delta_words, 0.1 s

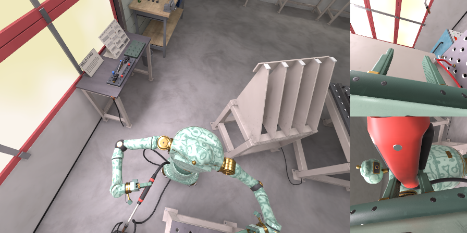R -80 1087 69, 99 4 16, -3 100 -8, 34. L 450 1005 -197, -98 0 -19, -1 100 1, 62. Base. Camera 1351, 7 87 48, 100 -8 0

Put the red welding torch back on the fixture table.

R up 1 away 1 tipnear 1 close 34 L left 1 up 1 away 2 tipaway 0 B513534534
